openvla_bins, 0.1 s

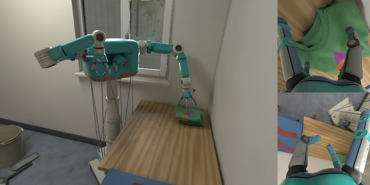R -224 -104 971, -3 92 38, 68 -26 69, 26, tips 0 -20 123, 96 0 108, 0 20 123, -96 0 108. L 435 107 1468, 14 94 32, 95 -4 -32, 126, tips 0 73 123, 96 0 109, 0 -75 123, -91 0 113. Base. Camera 1560, 3 -93 -38

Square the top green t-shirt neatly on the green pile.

128 128 128 128 128 128 53 128 128 128 128 128 128 128 128 128 128 128 128 131 124 125 129 127 132 255 128 128 128 128 128 128 128 128 128 128 128 128 128 128 128
